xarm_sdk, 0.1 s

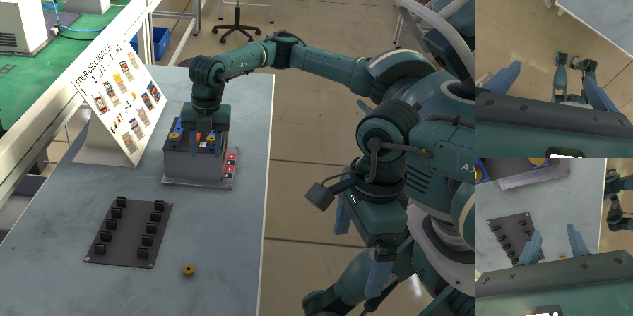R 483 -256 180, 0 0 -100, -97 23 0, 44. L 328 257 330, 0 0 -100, 0 -100 0, 110. Base. Camera 600 699 824, -17 -81 -57, -98 17 4
right.set_servo_cartesian([482.7, -256.0, 180.4, -179.8, 0.1, -103.2])
right.set_gripper_position(343)
left.set_servo_cartesian([328.5, 256.7, 329.9, -180.0, 0.0, 0.1])
left.set_gripper_position(850)
base.move(0.0, 0.0, 0.0)

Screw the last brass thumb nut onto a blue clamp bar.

right.set_servo_cartesian([498.3, -197.5, 154.8, -179.8, 0.1, -85.7])
left.set_servo_cartesian([328.4, 256.6, 329.9, -180.0, 0.0, 0.1])
